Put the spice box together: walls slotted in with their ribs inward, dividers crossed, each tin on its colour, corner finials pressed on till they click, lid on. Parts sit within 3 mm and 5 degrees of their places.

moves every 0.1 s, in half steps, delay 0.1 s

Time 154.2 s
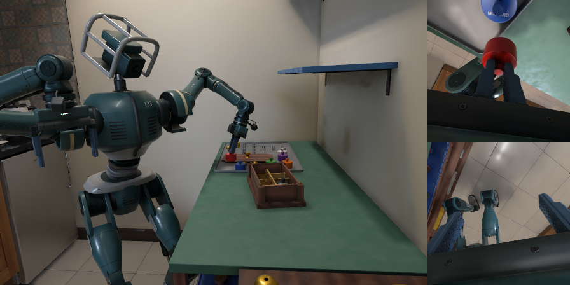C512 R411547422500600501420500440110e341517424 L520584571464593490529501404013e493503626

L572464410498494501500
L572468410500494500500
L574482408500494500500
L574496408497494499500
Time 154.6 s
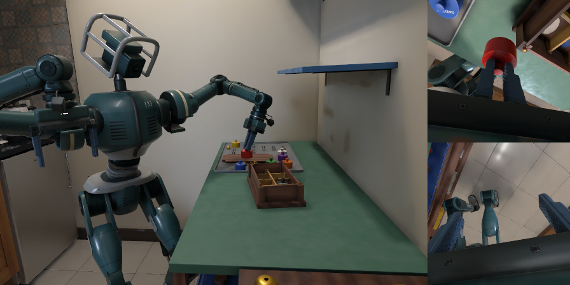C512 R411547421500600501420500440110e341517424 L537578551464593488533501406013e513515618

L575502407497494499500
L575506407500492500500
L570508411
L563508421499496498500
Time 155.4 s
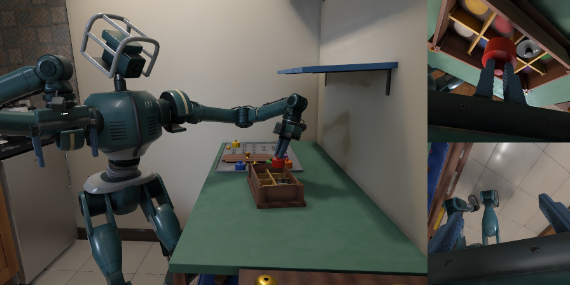C512 R411547421500600501420500440110e341517424 L561579522465593486539501408013e535549587

hold
hold
L503510501499500498500
L506522505
L503532503
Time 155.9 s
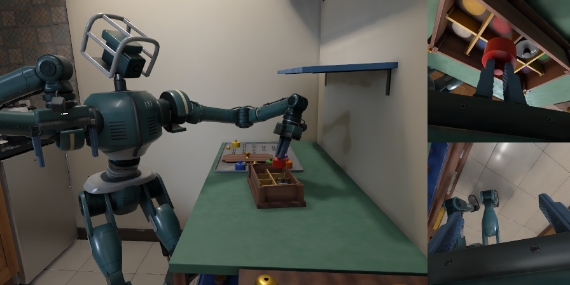C512 R411547421500600501420500440110e341517424 L561581522466593485540500408013e534549587

L501538502
L500544500
L500548500
L500546500
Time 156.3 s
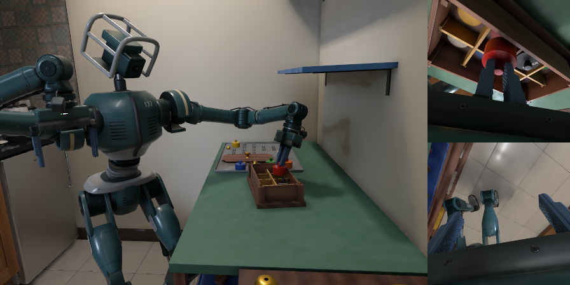C512 R411547422500600501420500440110e341517424 L561590523466593485539500408013e534551589

L500538500
L500526500
L500516500
L500508500
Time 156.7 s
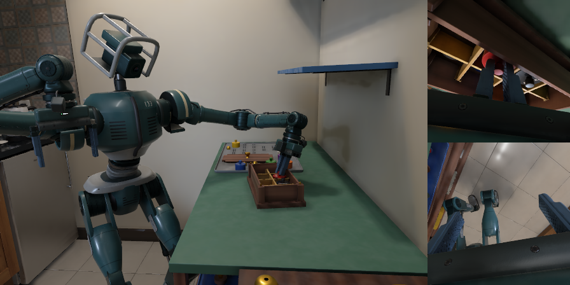C512 R411547421500600501420500440110e341517424 L561597523466593485539500408013e533552589

hold
hold
L500504500500500500510
hold
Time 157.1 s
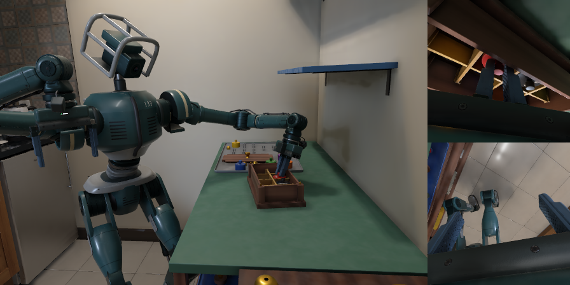C512 R411547422500600501420500440110e341517424 L561597523466593485539500408014e533552589

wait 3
L500500500
hold
hold
L500486500
L501468502
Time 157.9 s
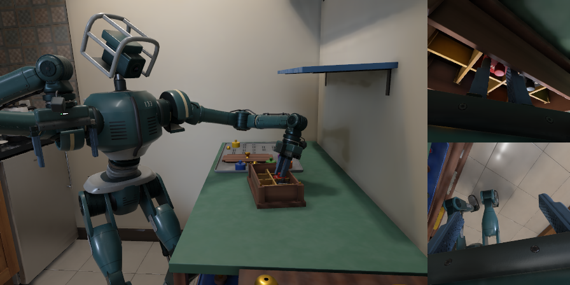C512 R411547421500600501420500440110e341517424 L561598523466593485539500408023e533552589

L505458515499496498500
L510456532501490496503
L519466565505482490500
L528478594508474487500
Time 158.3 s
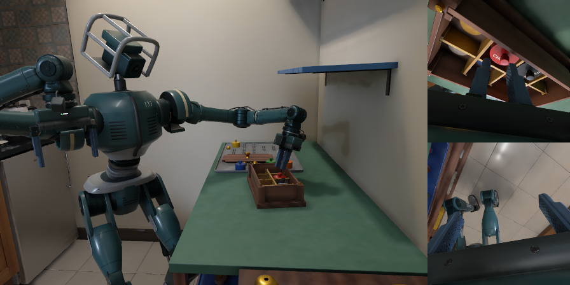C512 R411547421500600501420500440110e341517424 L563589528469594484544499410026e531545596

L531488610508470487500
L532498616510468486500e453392569
L531504618512468486500e453404550
L531508618512468486503
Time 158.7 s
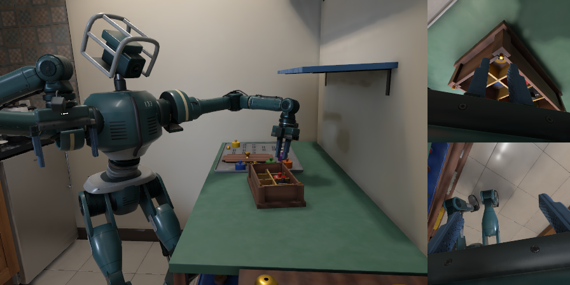C512 R411547422500600501420500440110e341517424 L569587553483598486564500423026e522523611

L531512618513468488500
L531512618513468488500
L532512620515468489500
L530512621518470490500
